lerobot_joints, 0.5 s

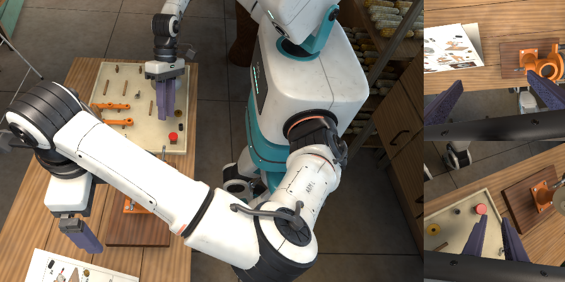R joints 111 43 -111 118 -68 51 -80, 391 -45 129, 1 48 -88, 55 73 40, 29. L joints 133 50 -113 80 -66 106 -150, 470 350 311, 0 0 -100, 4 -100 0, 128. Torso joints 355. Base. Camera 305 577 835, -6 -59 -80, -100 2 6
{"right_j1.pos": 110.9, "right_j2.pos": 43.1, "right_j3.pos": -111.0, "right_j4.pos": 118.3, "right_j5.pos": -68.5, "right_j6.pos": 50.6, "right_j7.pos": -80.2, "right_grip.pos": 22, "left_j1.pos": 133.3, "left_j2.pos": 50.3, "left_j3.pos": -112.9, "left_j4.pos": 80.3, "left_j5.pos": -65.6, "left_j6.pos": 106.2, "left_j7.pos": -149.8, "left_grip.pos": 100, "t1.pos": 354.8, "forward.pos": 0.0, "left.pos": 0.0, "turn_left.pos": 0.0}

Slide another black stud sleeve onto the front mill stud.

{"right_j1.pos": 117.6, "right_j2.pos": 26.1, "right_j3.pos": -118.4, "right_j4.pos": 121.0, "right_j5.pos": -75.3, "right_j6.pos": 63.4, "right_j7.pos": -64.6, "right_grip.pos": 28, "left_j1.pos": 133.3, "left_j2.pos": 50.2, "left_j3.pos": -112.8, "left_j4.pos": 80.2, "left_j5.pos": -65.6, "left_j6.pos": 106.2, "left_j7.pos": -149.8, "left_grip.pos": 100, "t1.pos": 354.1, "forward.pos": 0.0, "left.pos": 0.0, "turn_left.pos": 0.0}
